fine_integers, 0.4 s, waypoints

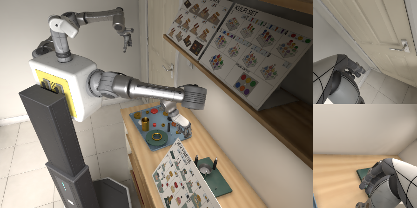R 377 -514 145, 1 -2 -100, -4 -100 2, 27, tips 15 29 134, 26 72 135, 7 72 135, -11 43 71. L 661 82 488, 0 0 -100, -94 -35 0, 104, tips 9 10 133, 25 -112 135, 6 -113 135, -11 -113 131. Base. Camera -555 -843 1083, 70 40 -59, 49 -87 1
37729,-51358,14540,31234,-694,131,2713,1500,2881,13400,2576,7223,13544,692,7205,13496,-1064,4329,7131,66135,8189,48832,-25758,17969,37,10370,877,991,13309,2491,-11246,13485,649,-11256,13531,-1138,-11323,13129,0,0,0

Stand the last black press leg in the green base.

46916,-38493,11838,31261,2773,-12,2735,1531,2873,13399,2573,7214,13472,690,7269,13498,-1118,4380,7134,66159,8218,48813,-25766,17976,33,10370,877,991,13309,2492,-11246,13485,648,-11256,13531,-1139,-11323,13129,-3,7,4
